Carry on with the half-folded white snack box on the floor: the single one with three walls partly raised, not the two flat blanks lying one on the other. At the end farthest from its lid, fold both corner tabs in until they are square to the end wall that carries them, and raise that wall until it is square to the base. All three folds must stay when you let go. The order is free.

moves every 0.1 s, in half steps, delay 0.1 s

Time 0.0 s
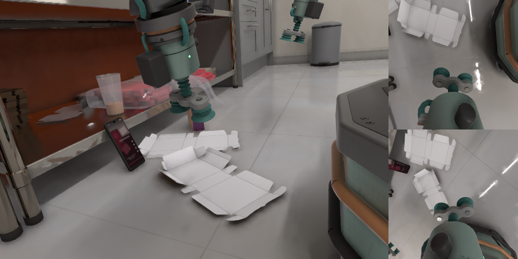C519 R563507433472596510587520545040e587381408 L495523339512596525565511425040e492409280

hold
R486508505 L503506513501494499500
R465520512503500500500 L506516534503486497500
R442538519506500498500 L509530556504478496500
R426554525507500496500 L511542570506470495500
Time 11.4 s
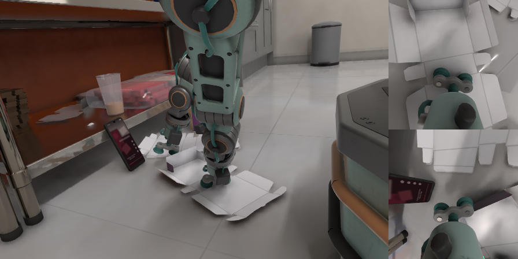C519 R469574435459589519590535526040e537467407 L503586399490587549598500520040e504483321

R551438530 L503428446
R565424520 L501418435
R566422505 L500422433e449416452
R550428493 L498434440e464426462
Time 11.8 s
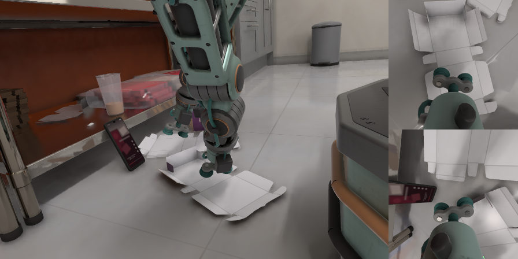C519 R481560439459589519590535526040e539446411 L503570387489586549598500520040e493467312

R530440489 L499450453e474446467
R516466491 L500474473
R506484498
L500500500
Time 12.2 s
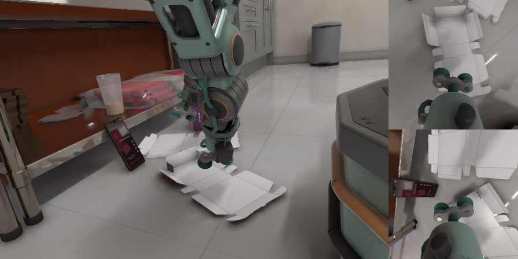C519 R485552437459589519590535526040e541437411 L503563381490586549598500520040e489459307

hold
hold
hold
hold
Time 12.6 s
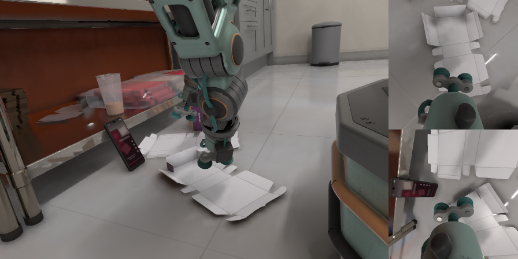C519 R485552437460589519590535526040e541436411 L503563381490587549598500520040e489459307

hold
hold
hold
hold
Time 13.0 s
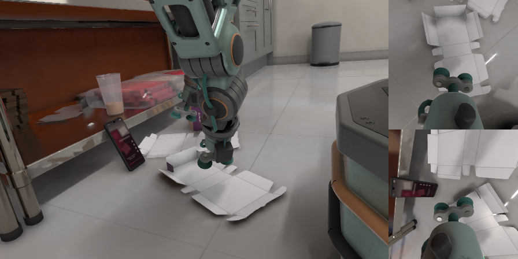C519 R485552437460589519590535526040e541436411 L503563381490587549598500520040e489459307

hold
hold
hold
hold
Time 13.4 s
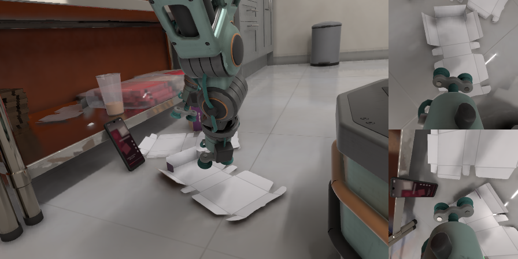C519 R485552437460589519590535526040e541436411 L503563381490587549598500520040e489459307

done
